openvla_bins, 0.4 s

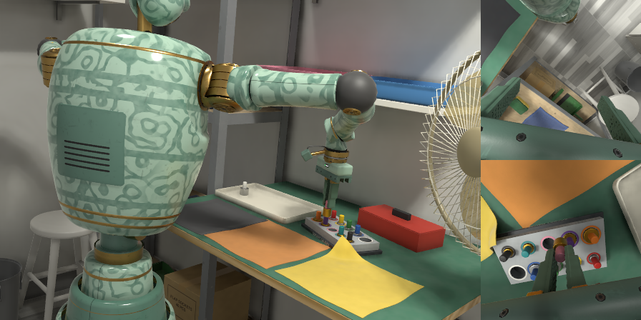R 248 118 1429, -10 97 24, -38 -26 89, 13. L -345 -113 1648, -8 97 22, -94 -15 30, 110. Base. Camera 519, 8 -97 -22

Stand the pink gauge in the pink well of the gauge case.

137 153 121 127 131 128 0 128 128 128 128 128 128 255 128 128 128
